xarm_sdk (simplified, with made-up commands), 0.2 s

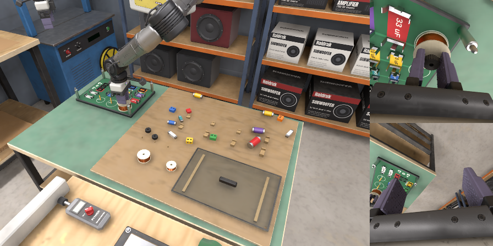R 420 -360 298, 0 1 -100, -57 -82 -1, 94. L 441 125 63, 0 0 -100, 91 41 0, 23. Base. Camera 1029 918 744, -60 -46 -66, -60 80 0
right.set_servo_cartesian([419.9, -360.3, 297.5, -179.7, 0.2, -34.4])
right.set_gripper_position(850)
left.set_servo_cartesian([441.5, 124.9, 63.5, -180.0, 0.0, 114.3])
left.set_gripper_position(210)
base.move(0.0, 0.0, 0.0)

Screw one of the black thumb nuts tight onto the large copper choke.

right.set_servo_cartesian([419.6, -360.2, 297.4, -179.7, 0.2, -34.4])
left.set_servo_cartesian([441.5, 124.9, 62.6, -180.0, 0.0, 113.8])
left.set_gripper_position(346)
base.move(0.0, -0.2, 0.0)
